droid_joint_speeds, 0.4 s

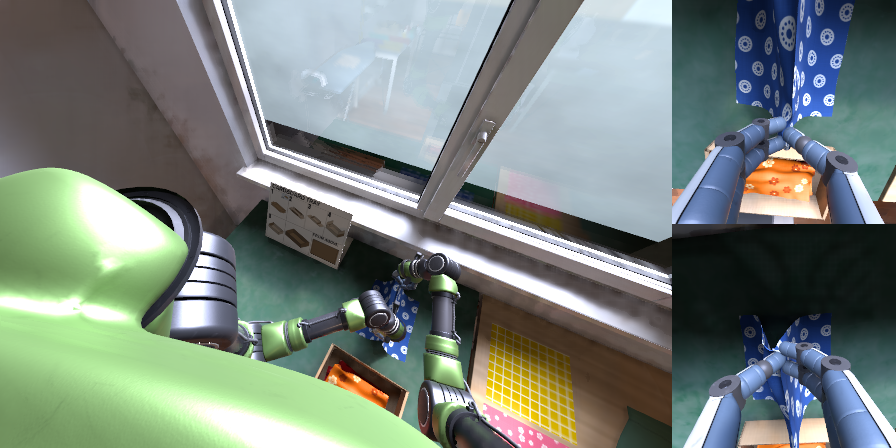R joints -12 4 92 39 -86 103, 483 -64 158, 1 0 -100, -1 -100 0, 0, tips 0 -7 145, 12 3 146, -12 4 146. L joints -47 -14 110 28 -66 132, 280 -61 157, 1 0 -100, 0 -100 0, 0, tips 0 7 146, 12 -6 147, -12 -5 146. Torso joints 775. Base. Camera 96 32 1010, 50 25 -83, 45 -89 0

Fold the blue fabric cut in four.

[-0.10, 0.04, 0.30, -0.02, -0.20, 0.28, 1.00, 0.000, 0.000, 0.000, 0.000, 0.000, 0.000, 0.000, 0.000, 0.000, 0.09, -0.06, 0.39, 0.00, -0.33, 0.07, 1.00, 0.000, 0.000, 0.000, 0.000, 0.000, 0.000, 0.000, 0.000, 0.000, 0.000, 0.000, 0.000, 0.000]
